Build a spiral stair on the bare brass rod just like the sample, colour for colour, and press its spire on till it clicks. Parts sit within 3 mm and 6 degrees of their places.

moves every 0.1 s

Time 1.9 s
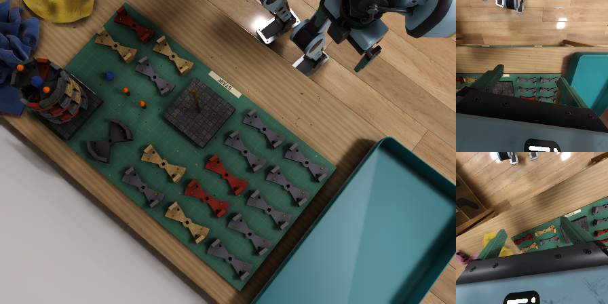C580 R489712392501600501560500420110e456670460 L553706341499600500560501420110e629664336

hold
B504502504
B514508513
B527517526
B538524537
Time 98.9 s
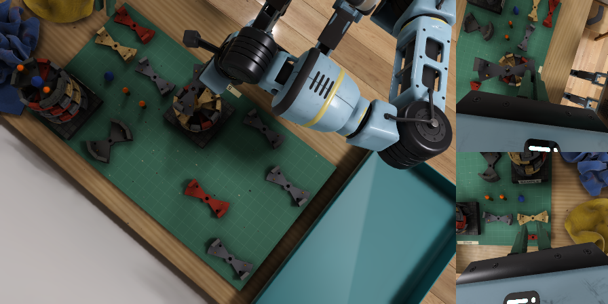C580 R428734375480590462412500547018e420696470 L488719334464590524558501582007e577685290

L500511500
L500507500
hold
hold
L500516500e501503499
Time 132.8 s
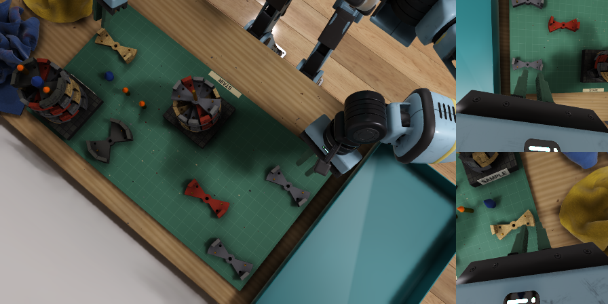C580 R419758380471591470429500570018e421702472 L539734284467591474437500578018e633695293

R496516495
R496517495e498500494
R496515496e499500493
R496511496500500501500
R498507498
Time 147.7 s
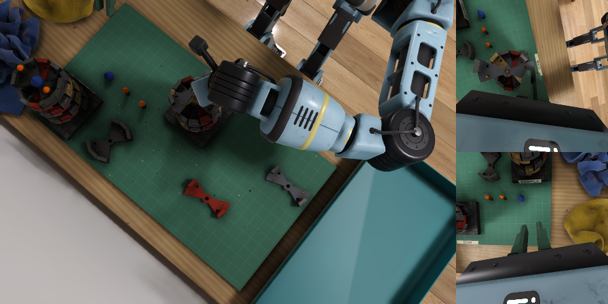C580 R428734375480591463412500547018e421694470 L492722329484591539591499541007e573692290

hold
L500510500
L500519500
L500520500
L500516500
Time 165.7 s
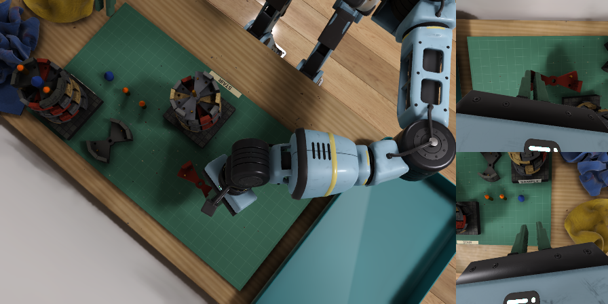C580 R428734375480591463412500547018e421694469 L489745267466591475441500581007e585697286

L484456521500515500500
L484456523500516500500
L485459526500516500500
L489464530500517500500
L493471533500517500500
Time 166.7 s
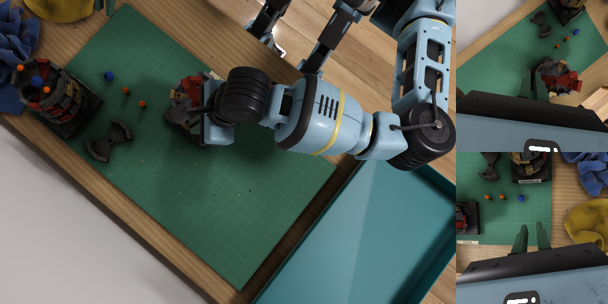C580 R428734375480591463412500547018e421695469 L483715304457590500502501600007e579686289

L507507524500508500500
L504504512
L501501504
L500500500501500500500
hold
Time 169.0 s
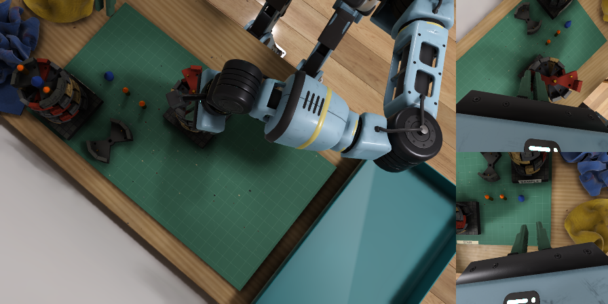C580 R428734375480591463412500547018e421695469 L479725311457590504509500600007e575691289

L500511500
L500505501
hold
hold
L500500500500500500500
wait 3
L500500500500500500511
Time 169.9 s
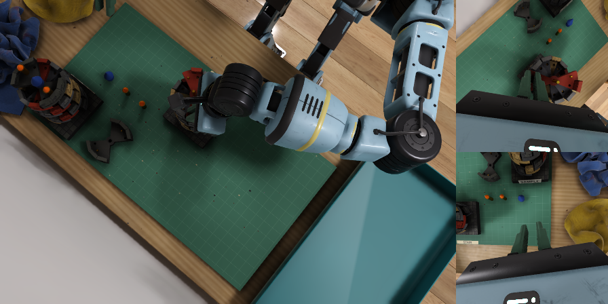C580 R428734375480591463412500547018e421695469 L479727311457590505509499600007e576692289

hold
hold
hold
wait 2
R500502495500503500500 L501492500
R500504489500507500500 L505484499500499499500
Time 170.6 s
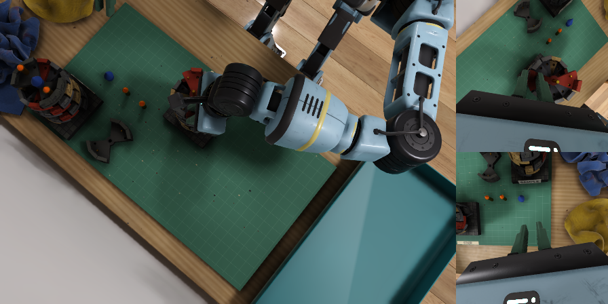C580 R428734374480591463413500548018e420694468 L479726311457590505509499600018e576692289

R500507481500512500500 L517479493500495499500
R501509476500516500500 L531478486500490500500
R501510473500518500500 L540482481500486500500
R501510472499518500500 L544489480500483500500
R501510473499518500500 L544501480500483499500
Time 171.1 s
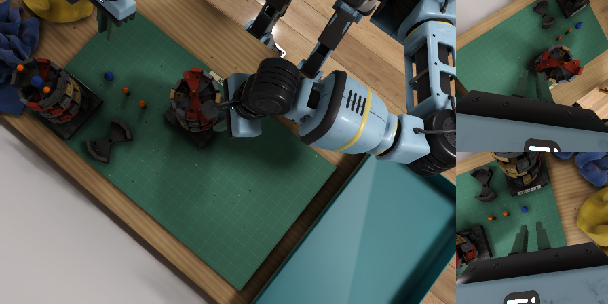C580 R428739362470591471430500571018e418692450 L496717304457590496489499599018e591687287

R501510473500518500500 L544511479500483499500e543503499
R501511473500518501500e505494459 L544517478500484499500
R501510473500518501500 L543518479500484500500
R501509473500518500500 L544519480500484499500
R502511474500518500500 L544520480500484499500
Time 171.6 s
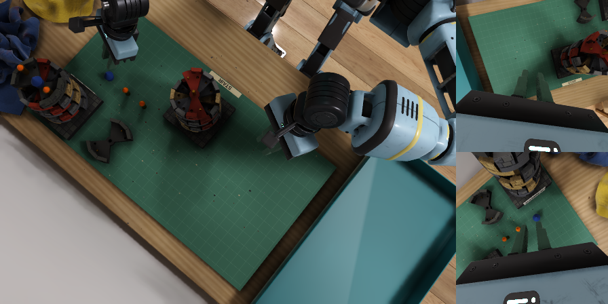C580 R429745347462591483458500591018e421690428 L519725293461590482459500591018e615692288

R502510474499518500500 L542519480500484499500
R502510474499518500500 L540518481501485499500
R501510474500518500500 L532514485501488500500
R502510473500518500500 L522510490500491500500
R502510473500517500500 L511505495
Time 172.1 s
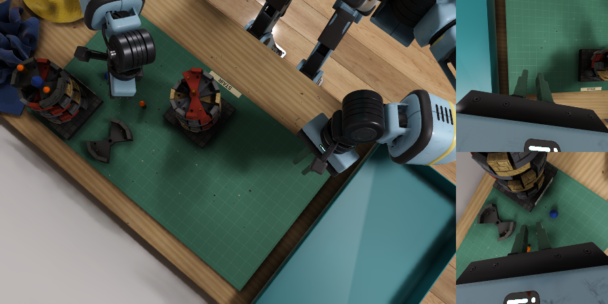C580 R429750334458591495488499599018e429694408 L537733284466591475439499579018e632698292

R502511474500517500500
R502510474499518501500
R502509475499517501500
R502507480500513500500
R501505487500509500500
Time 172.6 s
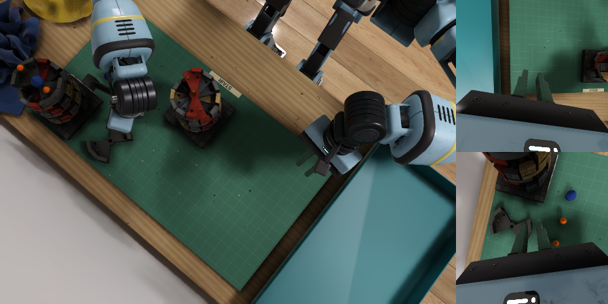C580 R430755319459591510522499598018e441699390 L539733284467591473437500578018e632699292

R500503494
hold
R500500500
hold
hold
R497505500e500499500
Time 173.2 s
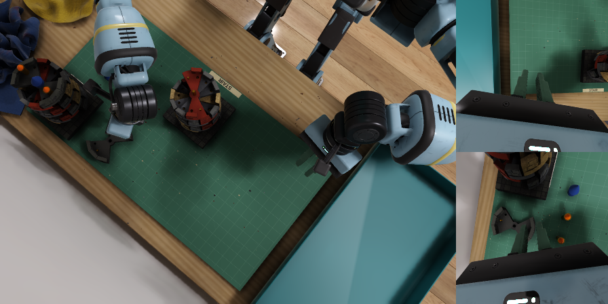C580 R431756318459591511526500597018e443700388 L539733284467591474437500578018e632699292

R494511501
R492516502
R492518502
R493516502
R495513501
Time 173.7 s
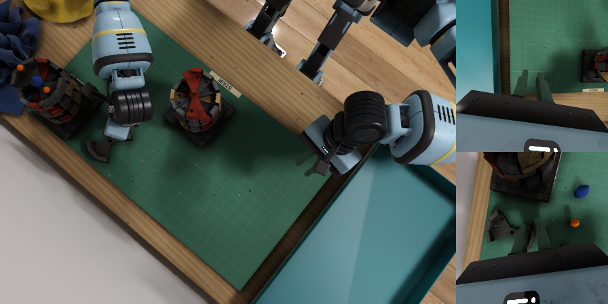C580 R427764319459591511526500597018e442703389 L539733284467591474437500578018e632699292

R497507501
hold
hold
R500500500499500500482
hold
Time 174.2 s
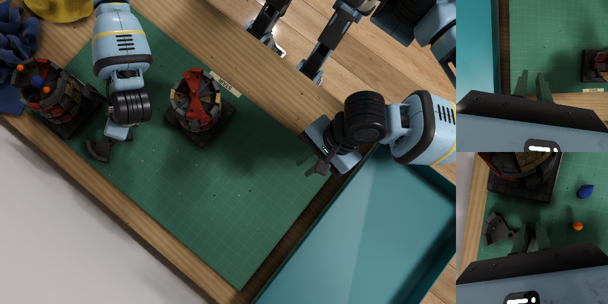C580 R426766319459591511526500597018e442704389 L539733284467591473437500578018e632699292

R500500500500500500500
hold
hold
hold
R500490500500499500500
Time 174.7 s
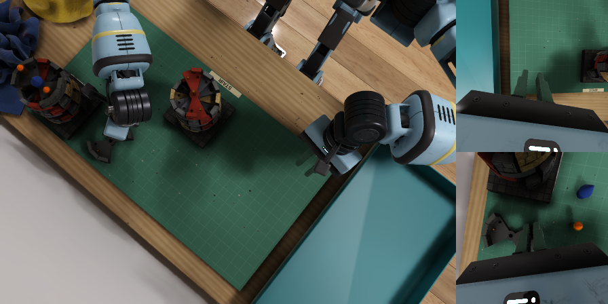C580 R426766319459591511525500597007e442704389 L539733284467591474437500578018e632699292

R501479500500498500500
R504470500500492500500
R508467501500486500500e492479512
R510469502500483500500e491478513
R510474502500482500500e492482512
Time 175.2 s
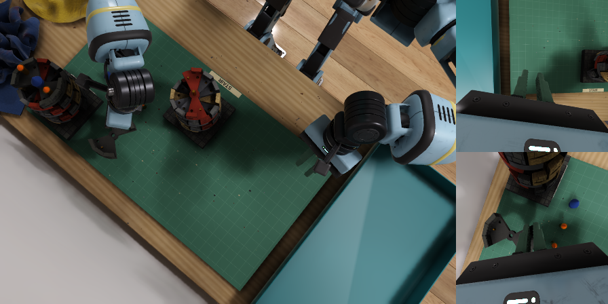C580 R430750320458591502504500600007e439695393 L539734284467591474437500578018e632698292

R510477502500482500500
R510475501500482500500
R510476502500482500500
R511476502500482500500
R511476501500482500500
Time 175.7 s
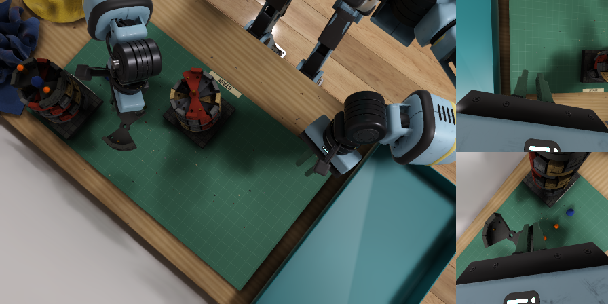C580 R435737320459590487470500595007e435688400 L539733284467591474437500578018e632698293

R511476501500482500500
R511476502500481500500
R511476503500481500500e496488512
R512476502500482500500e498486511
R512476502500482500500
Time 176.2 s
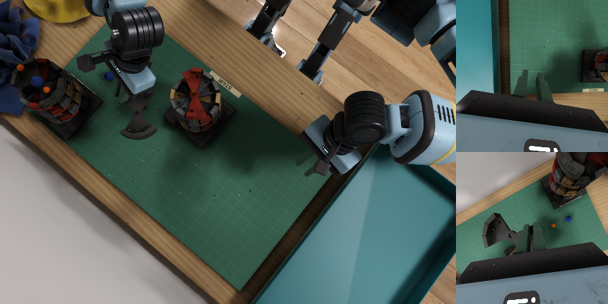C580 R442724321466590474438500579007e433682407 L539733284467591474437500578018e632699292

R512478502500482500500
R514481503500482500500
R516485504500482500500
R518488504500482499500
R519493505500482500500
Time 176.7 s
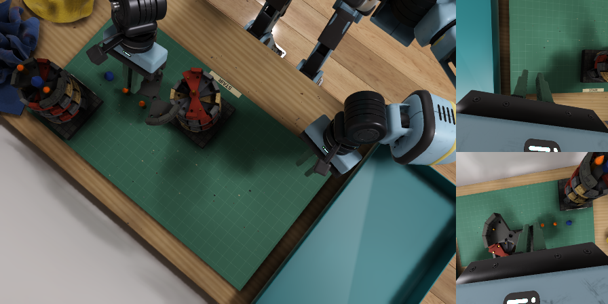C580 R450715323477590464415500553007e431680411 L539733284467591474437500578018e632699292

R521497506500481500500
R523500506500481500500
R524503507501482500500
R525505508501482500500e497503504
R524506507500483499500e497503504
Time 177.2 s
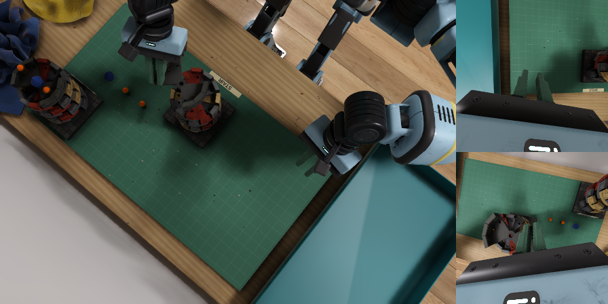C580 R463716327490591459402499521007e429681414 L539733284467591474437500578018e632699292

R520505506500486499500
R514503504500490500500
R507501502500495500500 L500500500
hold
R500500500
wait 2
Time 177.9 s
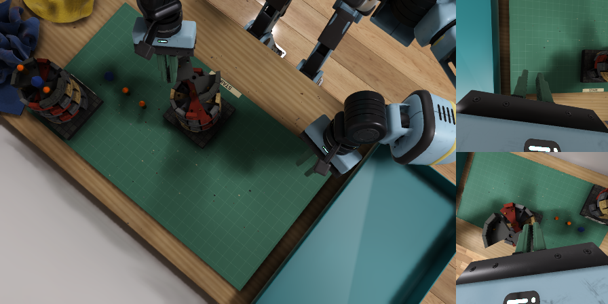C580 R468717328496591458400500509007e428683414 L539733284467591474437500578018e632699292

hold
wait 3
R500502491499501499500
R499504483499502498500
R499505486499502498500
R499506494
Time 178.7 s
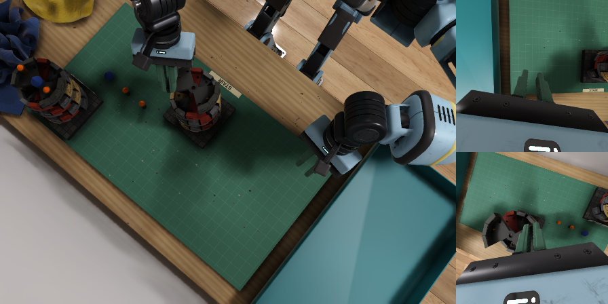C580 R467719323497590457401502511007e429684411 L539733283467591474437500578018e632699292

R500509499
R500510500
R500507500
hold
hold
hold
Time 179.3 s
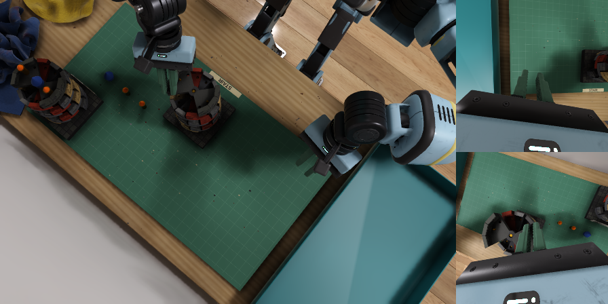C580 R467723323497590456401502512007e429686411 L539733284467591474437500578018e632699292

R500503500
R500506500
R500509500
R500509500
R500506500
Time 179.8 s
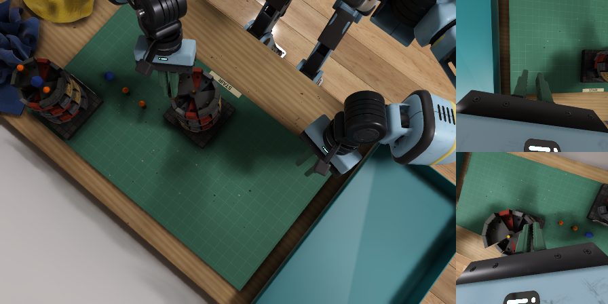C580 R467726323497590456401502511007e428688411 L539733284467591474437500578018e632699292

hold
hold
R500500500500500500500
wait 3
R500500500500500500511
hold
hold
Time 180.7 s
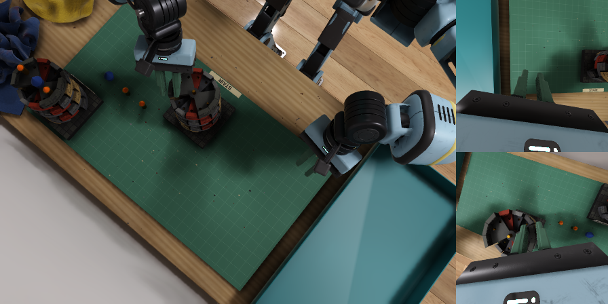C580 R467726323497590456401502511018e428688411 L539733284467591474437500578018e632699292

hold
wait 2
R500492502
R498483504501500500500
R488475511503500500500
R476475517504501500504
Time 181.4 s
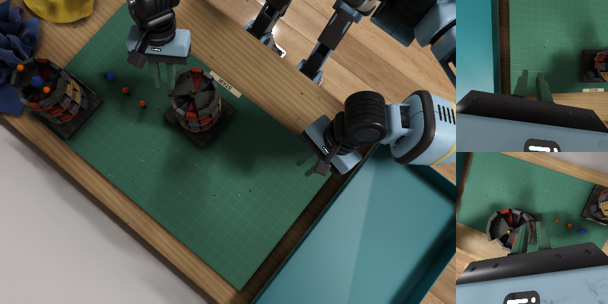C580 R464718326497591459401502512018e428685413 L539733284467591474437500578018e632699292

R469496519505501500500
R469522517507501500506e490510517
R471538516507501500500e490516515
R473542514506502500500e490519515
R474544514506502500500e491520514
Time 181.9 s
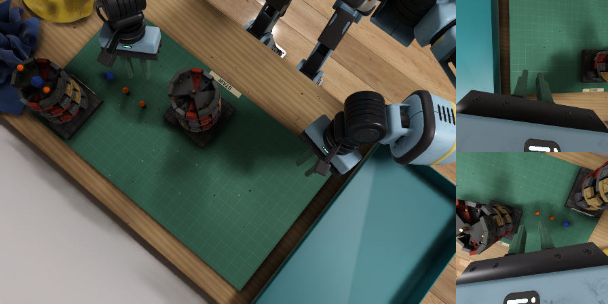C580 R448732335496595469401501515025e423691422 L539733284467591473437500578018e632699292

R475544514506501500504e492519514
R475544514506501499500
R476540513505501499500
R481531510504501500500
R487522507503501501500
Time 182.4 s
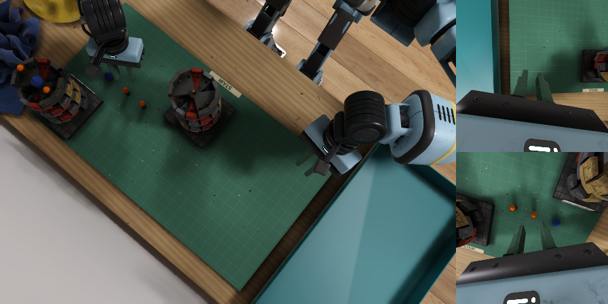C580 R436753342497598478401500516029e420701428 L539733284467591474437500578018e632698293

R494511503
R498504501501500500500
hold
hold
hold
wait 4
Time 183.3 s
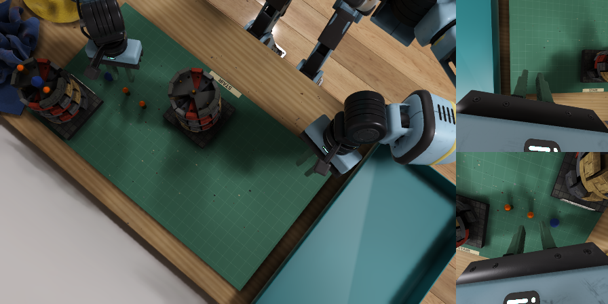C580 R435755343497598480401500516029e419702429 L539733284467591474437500578018e632698293

R500506497
R499512493
R498517491
R499517490
R499516491e502505492
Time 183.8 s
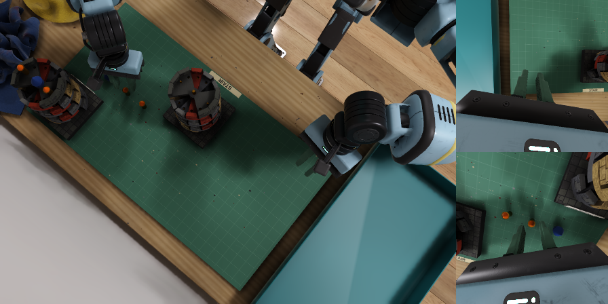C580 R435762339497598480401500516029e420705425 L539733284467591473437500578018e632698293

R499512493e502502493
R499507496
hold
hold
R500500501500500500471
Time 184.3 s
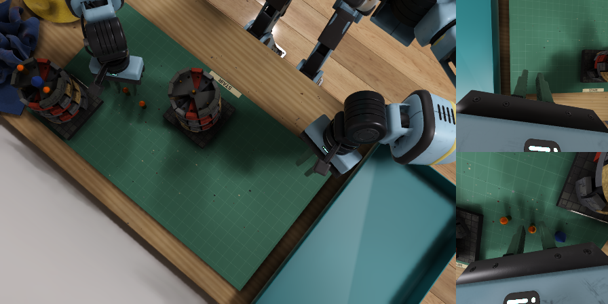C580 R434764337496598480401500516029e421706424 L539733284467591474437500578018e632698292

hold
R500500500
hold
hold
hold
R500490500
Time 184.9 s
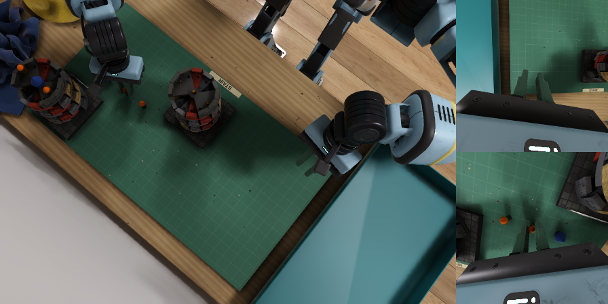C580 R434764337497598480401500517014e421706424 L539733284467591474437500578018e632698293

R501478500
R505464499
R511455497
R517452494e505475490
R522453493e508474487
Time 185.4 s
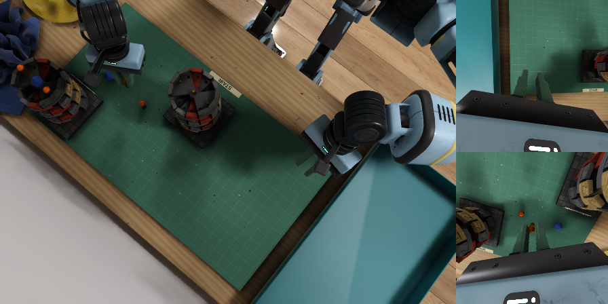C580 R440743335496598480401500516014e422697421 L539733284467591474437500578018e632698292

R524454493e509476487
R525454492e511476485
R528456491e514475482
R531459490
R536466489
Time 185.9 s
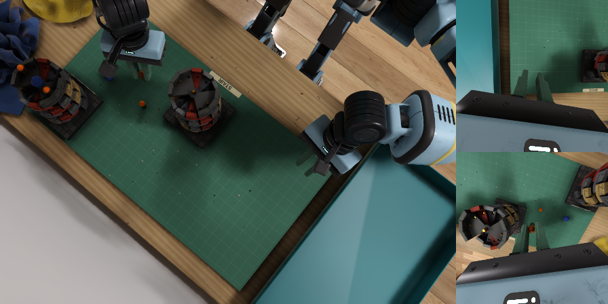C580 R455719331496598480401500517014e429684413 L539733284467591474437500578018e632699292

R542473487
R547484485e523483474
R549492484
R549497484
R546501485
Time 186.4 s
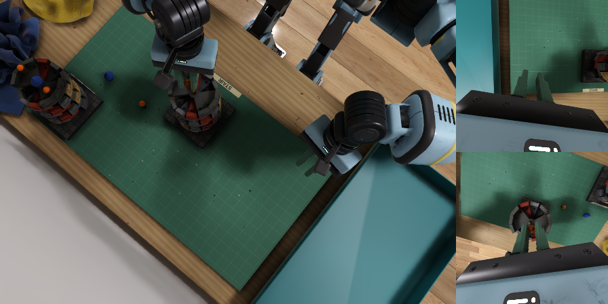C580 R481713322496598480401500516014e441677398 L539733284467591473437500578018e632698292

R533508489
R518513494
R507510498500500500500
hold
R500500500
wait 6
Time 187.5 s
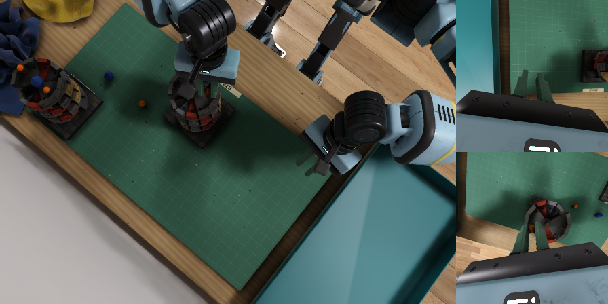C580 R488716320496598480401499517014e446678392 L539733284467591474437500578018e632698292

R499502495
R498505491e504499497
R499508492e503501497
R500510497
R500512500
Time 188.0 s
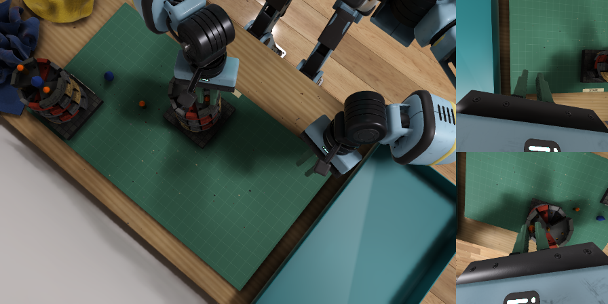C580 R487720317496598480401499517014e447679391 L539733284467591474437500578018e632699292

R499511500
R500506500
hold
hold
R500501500500500500515
